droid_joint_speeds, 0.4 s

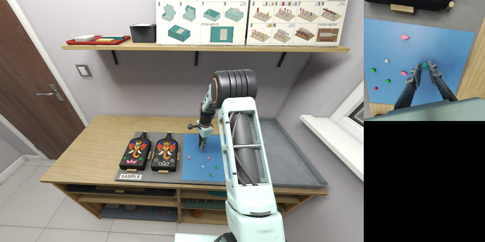R joints -7 47 -4 91 5 42 -112, 573 43 63, 0 1 -100, 93 38 0, 22. Torso joints 387. Base. Camera 5 139 734, 77 4 -64, 5 -100 0

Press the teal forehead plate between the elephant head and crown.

[-0.40, -0.15, -0.13, -0.01, 0.08, 0.18, 0.56, 0.88, -0.001, 0.000, 0.000, 0.000]
